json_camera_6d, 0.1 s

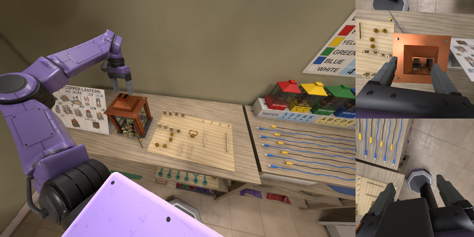R 612 126 278, 0 64 77, 32 72 -61, 94. L -282 -143 615, -4 81 58, -95 -21 23, 75. Base. Head 26 50. Camera 693, 0 -64 -77
{"right": {"position": [0.612, 0.126, 0.278], "rotation": [0.946, -0.251, 0.205, 0.324, 0.724, -0.609], "gripper": 0.094}, "left": {"position": [-0.282, -0.143, 0.615], "rotation": [-0.310, 0.543, -0.780, -0.950, -0.214, 0.229], "gripper": 0.075}, "base": [0.000, 0.000, 0.000], "head": [0.455, 0.873]}

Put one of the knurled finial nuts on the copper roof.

{"right": {"position": [0.612, 0.126, 0.277], "rotation": [0.946, -0.251, 0.205, 0.324, 0.725, -0.608], "gripper": 0.094}, "left": {"position": [-0.231, -0.132, 0.594], "rotation": [-0.668, 0.428, -0.608, -0.743, -0.426, 0.516], "gripper": 0.075}, "base": [0.000, 0.000, 0.000], "head": [0.455, 0.873]}
